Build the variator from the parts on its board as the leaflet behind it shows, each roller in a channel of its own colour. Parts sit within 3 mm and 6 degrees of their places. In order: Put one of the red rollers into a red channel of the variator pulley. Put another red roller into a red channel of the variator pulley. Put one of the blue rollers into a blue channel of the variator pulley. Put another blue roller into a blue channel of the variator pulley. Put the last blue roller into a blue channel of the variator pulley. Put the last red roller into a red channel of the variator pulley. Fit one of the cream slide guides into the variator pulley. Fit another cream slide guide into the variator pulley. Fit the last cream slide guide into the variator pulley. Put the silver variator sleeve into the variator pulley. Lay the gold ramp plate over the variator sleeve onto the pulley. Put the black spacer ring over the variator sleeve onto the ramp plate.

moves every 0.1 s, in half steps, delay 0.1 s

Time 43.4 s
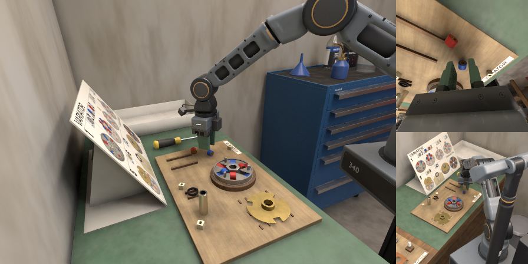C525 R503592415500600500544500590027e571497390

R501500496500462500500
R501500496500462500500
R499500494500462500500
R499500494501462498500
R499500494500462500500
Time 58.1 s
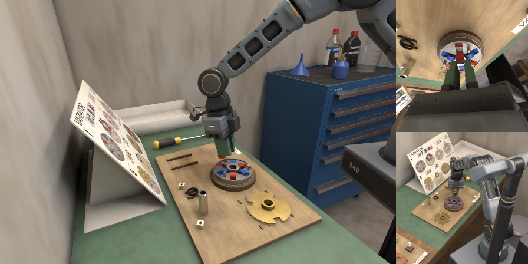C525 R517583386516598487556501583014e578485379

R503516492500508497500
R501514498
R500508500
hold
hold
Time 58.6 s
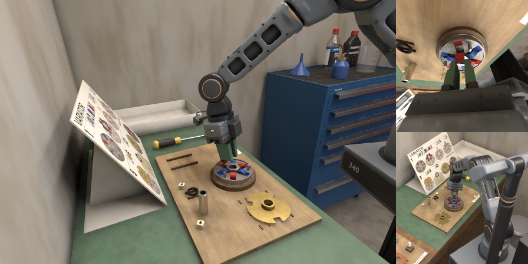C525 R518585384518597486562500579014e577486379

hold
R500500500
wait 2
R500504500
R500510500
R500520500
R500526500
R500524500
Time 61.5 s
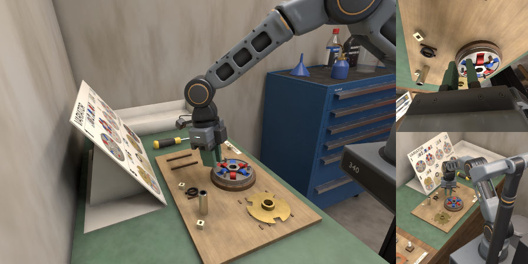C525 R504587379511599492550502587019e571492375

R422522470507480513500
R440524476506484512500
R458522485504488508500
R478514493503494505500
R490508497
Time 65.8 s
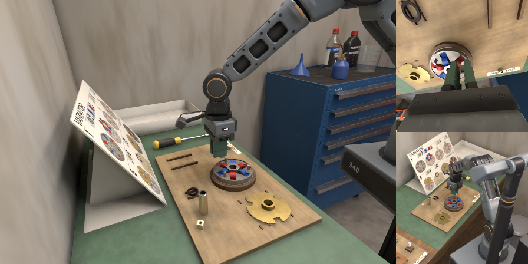C525 R512585390500600500469500595013e579484378

R511502506500488500500
R503502502
hold
hold
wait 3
R500502500
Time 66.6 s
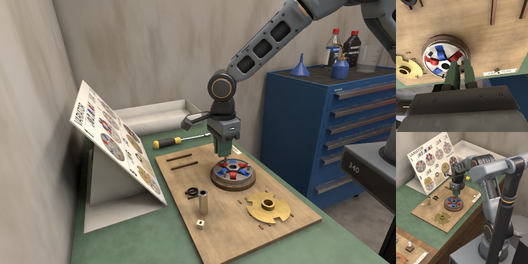C525 R514586391500600500462500592013e580483378

R500506500
R500512500
R500516500
R500520500
R500520500
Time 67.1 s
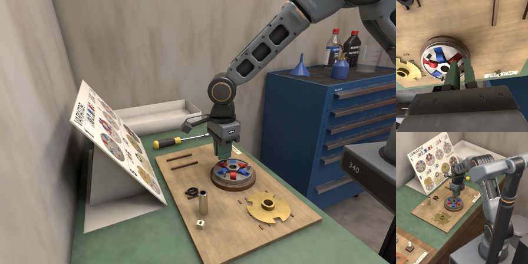C525 R514588391500600500462500592013e579484379

R500514500
R500508500500500500506
hold
hold
hold
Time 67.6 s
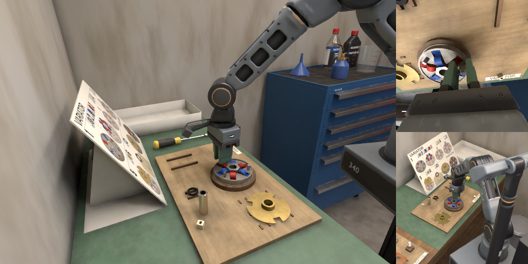C525 R514591391500600500462500592019e578485379

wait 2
R500492500
R499486502
R500482503500496500500
R503484510500492500508
R507490526500482500500
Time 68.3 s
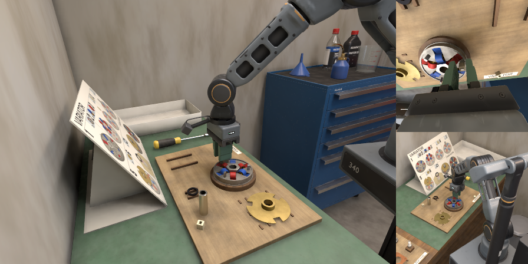C525 R514588392500600500460500592019e579484379

R511498544500474500500
R518504565500468500500
R521508580500466500500
R523514587500464500500
R522518583500466500500
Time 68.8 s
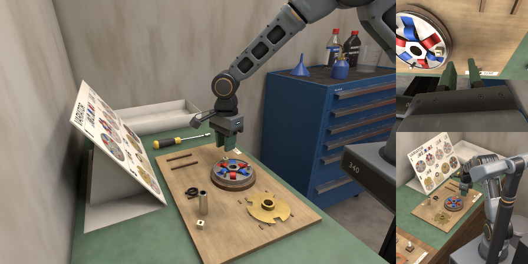C525 R518589407500600500438500578027e580484385

R517518566501468498500
R513516545503472500500
R506512525502480501500
R503506510500490500500
R500502503
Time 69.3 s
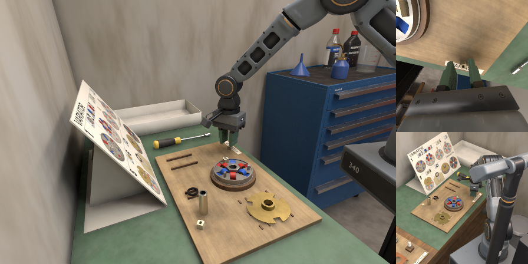C525 R522593420500600500421500561027e580487392

hold
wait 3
R500502500
R502508501
R502516501
R500522500
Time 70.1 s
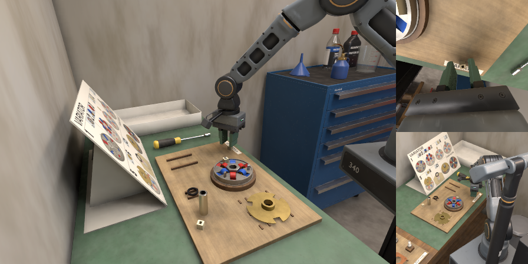C525 R522593420500600500421500561027e580487393

R500518500
R500512500
hold
hold
R500500500500500500484
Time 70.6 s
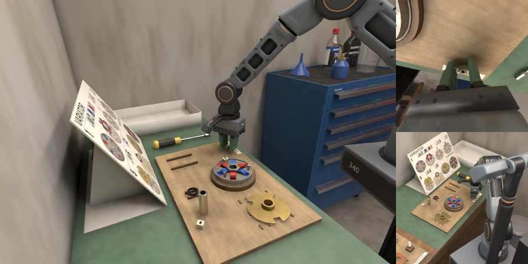C525 R522597420500600500421500561027e579489394

hold
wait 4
R500500500500500500496
hold
hold
R498490499
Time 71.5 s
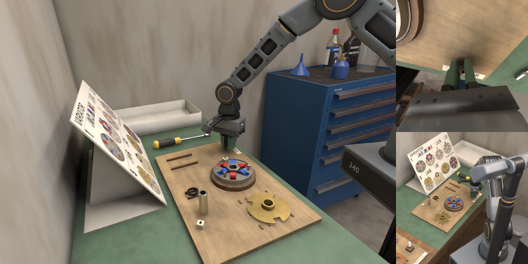C525 R522597420500600500421500561013e579489394

R500478497500502500500
R502460491500512500500
R504448482500524500500
R506446469500532500500
R509456456500538500500
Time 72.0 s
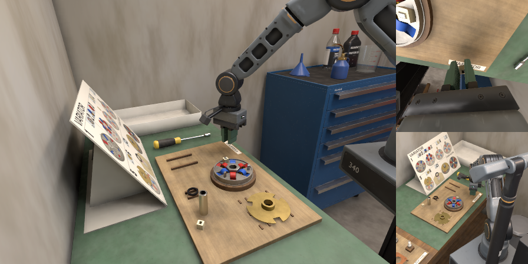C525 R522588418500600500428500570013e582485391

R509472446500540500500
R510488442500538500500
R510498439498538499500
R510502439498540499500
R510504439500540500500
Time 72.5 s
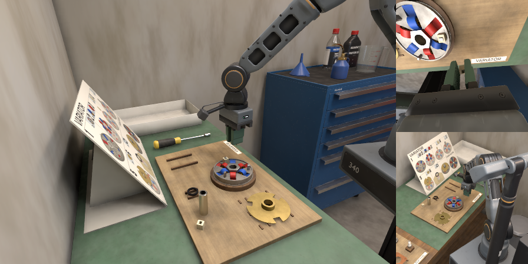C525 R525583403500600500457500590013e587479384

R511504440499540502500
R511504440499538502500
R510506442500538500500
R508504448500540500500
R507504455498538499500
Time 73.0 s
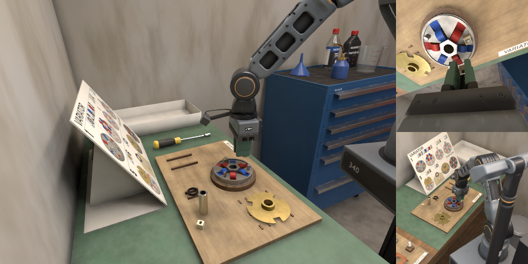C525 R527585387500600501492499600013e588476377

R505504471498532499500
R504504482500524500500
R501502493
R500500497
hold
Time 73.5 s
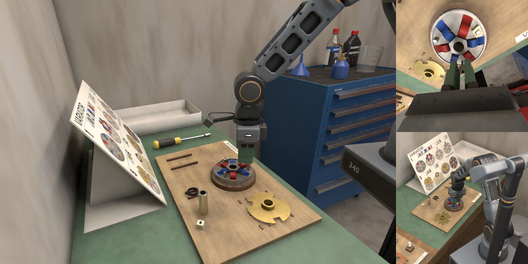C525 R528585381500600500513500599013e589476374

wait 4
R500502500
R500506500
R500512500
R500518500
R500520500
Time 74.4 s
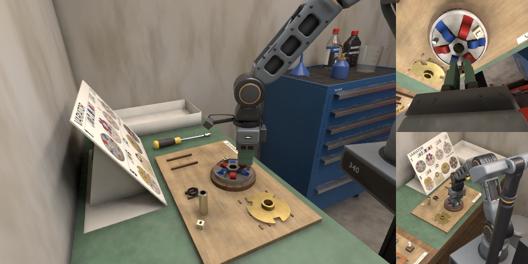C525 R528587381500600500513500599013e588476374

R500518500
R500514500
R500510500500500500510
R500504500500500500507
hold
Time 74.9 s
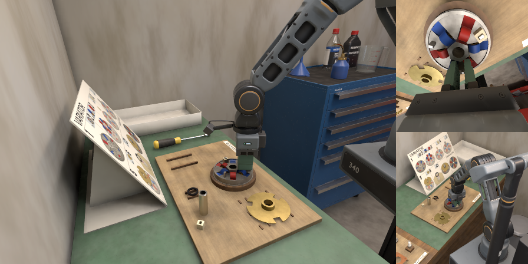C525 R528591381500600500513500599013e585478374

hold
hold
hold
hold
hold
R500490500
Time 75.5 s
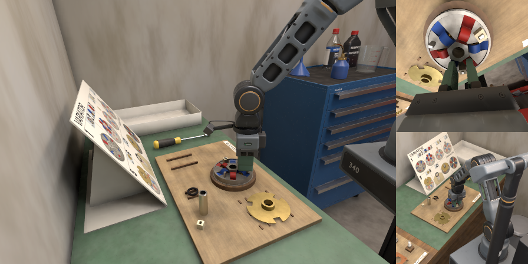C525 R528591381500600500513500599020e585478374

R498480499
R495470493
R490464484500502500500
R477470467500504500500
R464484449500508500500
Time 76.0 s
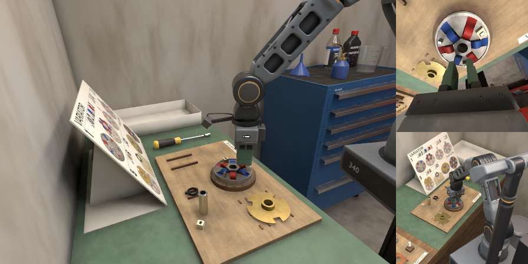C525 R526584379500600500514500599020e588476373

R449494432500510500500
R440498420500510500500
R440500415500510500500
R438500414497512500500
R438500414497512500500
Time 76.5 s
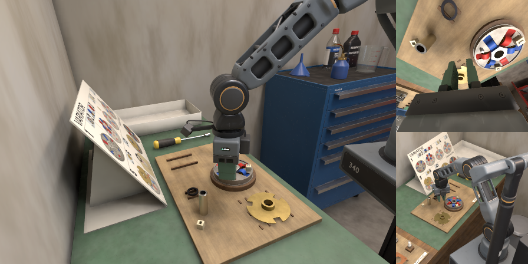C525 R512583360500600501523499597020e581481365

R438500416500510500500
R447500425500510500500
R456502440499508502500
R471508462499506502500
R484516478
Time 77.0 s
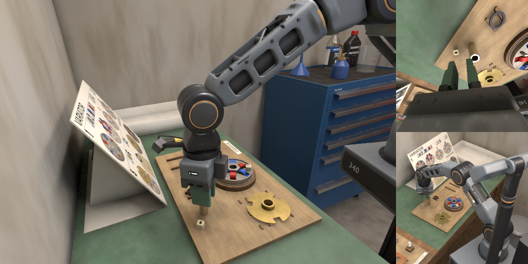C525 R498583341500600500531500595020e572492356

R492526491
R497534498
R500534500
R500526500
R500516500
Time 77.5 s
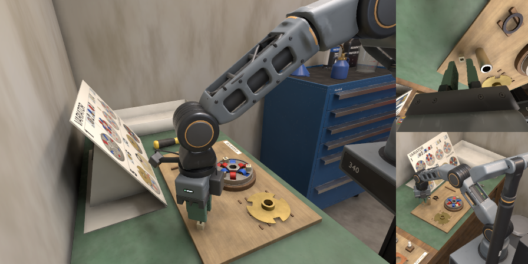C525 R497591339500600500532500595020e569497354

R500510500
hold
hold
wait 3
R500502500
R500508500
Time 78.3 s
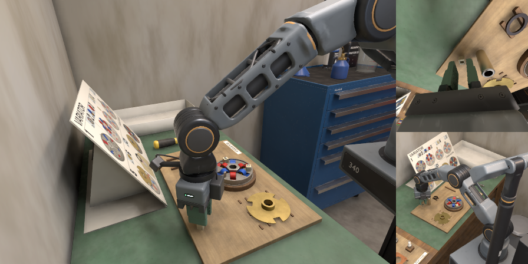C525 R497593339500600500532500595020e568498354

R500516500
R500522500
R500520500
R500512500
R500504500
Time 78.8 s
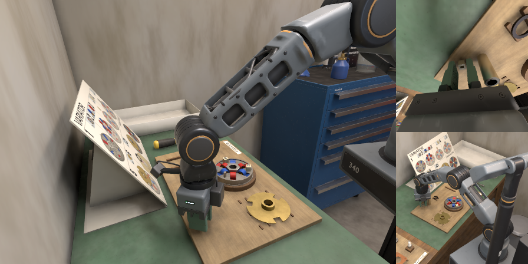C525 R497597339500600500532500595020e567500354

hold
R500500500500500500490
hold
hold
hold
hold
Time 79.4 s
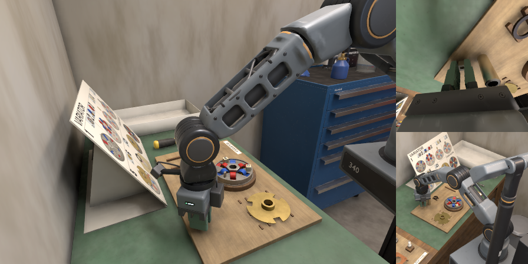C525 R497597339500600500532500595013e567500354

R502500501500500500497
R502500501500500500497
R500500500500500500497
R500500500500500500497
R500500500500500500497
R500500500500500500497
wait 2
R500490500
R500478500
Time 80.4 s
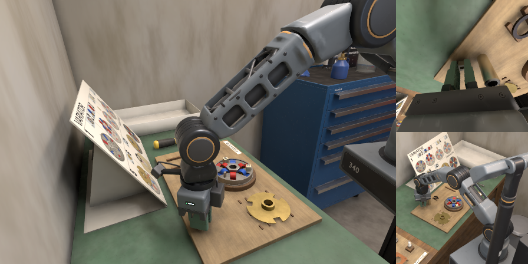C525 R497597339500600500532500595013e567500354

R500458500
R502446501
R502440504
R506446512500504500500
R513462528500508500500
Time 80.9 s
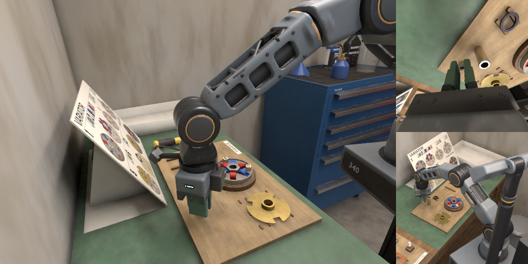C525 R497586339500600500532500595013e570495355

R523480548500512500500
R533492569500518500500
R539498584500522500500
R544504590500524500500
R544510590501526498500
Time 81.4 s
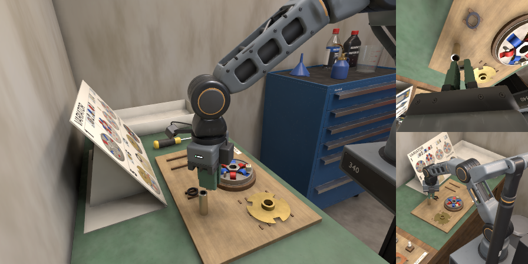C525 R504581353499600500544500590013e576486362

R540514582501522498500
R533516569500518500500
R521514547500512500500
R512512527501508498500
R504508511
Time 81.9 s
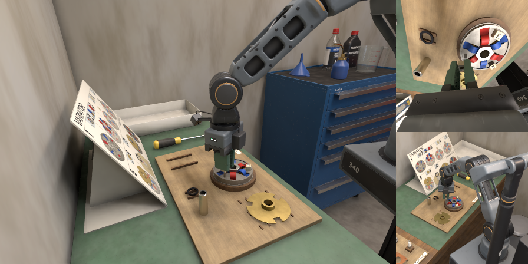C525 R513584372500600500560500580013e581481370

hold
hold
R500500500
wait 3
R500502500
R500506500
R500514500
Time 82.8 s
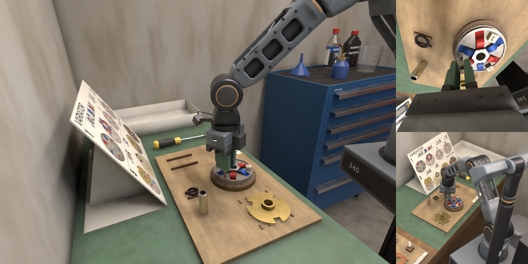C525 R514585374500600500561500579013e580482371

R500518500
R500520500
R500520500
R500516500
R500510500500500500506
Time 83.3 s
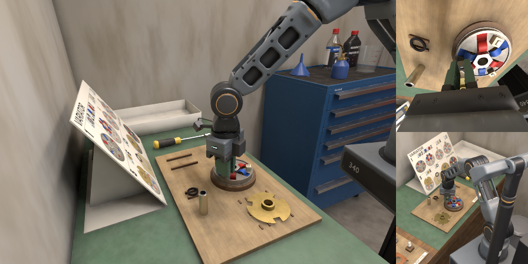C525 R514591374500600500561500579013e578484371

hold
hold
hold
hold
hold
